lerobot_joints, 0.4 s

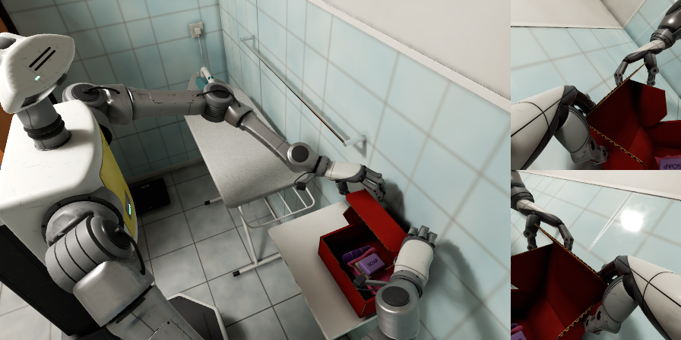R joints 24 50 -17 73 -62 29 112, 757 -347 260, 55 34 -77, 65 41 64, 62, tips 12 11 134, 25 90 135, 7 89 135, -11 91 132. L joints 71 23 -87 69 -36 -18 121, 764 -163 261, 45 -46 -77, -54 54 -64, 62, tips 12 -11 134, 25 -90 135, 7 -90 135, -11 -90 131. Torso joints 897. Base. Camera 262 -620 999, 24 67 -70, 92 -39 -6
{"right_j1.pos": 24.5, "right_j2.pos": 49.7, "right_j3.pos": -17.4, "right_j4.pos": 73.5, "right_j5.pos": -61.9, "right_j6.pos": 29.2, "right_j7.pos": 111.8, "right_grip.pos": 60, "right_thumb_x.pos": 12.1, "right_thumb_y.pos": 11.3, "right_thumb_z.pos": 134.0, "right_index_x.pos": 24.6, "right_index_y.pos": 89.8, "right_index_z.pos": 135.3, "right_middle_x.pos": 6.5, "right_middle_y.pos": 89.4, "right_middle_z.pos": 135.2, "right_ring_x.pos": -11.0, "right_ring_y.pos": 90.6, "right_ring_z.pos": 131.6, "left_j1.pos": 71.2, "left_j2.pos": 23.5, "left_j3.pos": -87.5, "left_j4.pos": 69.3, "left_j5.pos": -35.7, "left_j6.pos": -18.0, "left_j7.pos": 120.8, "left_grip.pos": 60, "left_thumb_x.pos": 12.1, "left_thumb_y.pos": -11.2, "left_thumb_z.pos": 134.0, "left_index_x.pos": 24.7, "left_index_y.pos": -89.6, "left_index_z.pos": 135.3, "left_middle_x.pos": 6.9, "left_middle_y.pos": -89.9, "left_middle_z.pos": 135.1, "left_ring_x.pos": -11.5, "left_ring_y.pos": -90.0, "left_ring_z.pos": 131.3, "t1.pos": 896.8, "forward.pos": 0.0, "left.pos": 0.0, "turn_left.pos": 0.0}

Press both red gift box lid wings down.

{"right_j1.pos": 24.1, "right_j2.pos": 49.7, "right_j3.pos": -17.4, "right_j4.pos": 73.9, "right_j5.pos": -61.9, "right_j6.pos": 28.9, "right_j7.pos": 111.8, "right_grip.pos": 58, "right_thumb_x.pos": 12.1, "right_thumb_y.pos": 12.8, "right_thumb_z.pos": 134.0, "right_index_x.pos": 24.6, "right_index_y.pos": 89.6, "right_index_z.pos": 135.3, "right_middle_x.pos": 6.5, "right_middle_y.pos": 89.0, "right_middle_z.pos": 135.3, "right_ring_x.pos": -11.0, "right_ring_y.pos": 91.2, "right_ring_z.pos": 131.6, "left_j1.pos": 70.9, "left_j2.pos": 23.4, "left_j3.pos": -87.4, "left_j4.pos": 69.6, "left_j5.pos": -35.9, "left_j6.pos": -18.3, "left_j7.pos": 120.7, "left_grip.pos": 57, "left_thumb_x.pos": 13.1, "left_thumb_y.pos": -15.2, "left_thumb_z.pos": 134.0, "left_index_x.pos": 24.7, "left_index_y.pos": -90.0, "left_index_z.pos": 135.3, "left_middle_x.pos": 6.9, "left_middle_y.pos": -90.0, "left_middle_z.pos": 135.1, "left_ring_x.pos": -11.5, "left_ring_y.pos": -90.2, "left_ring_z.pos": 131.3, "t1.pos": 896.8, "forward.pos": 0.0, "left.pos": -0.1, "turn_left.pos": 0.0}
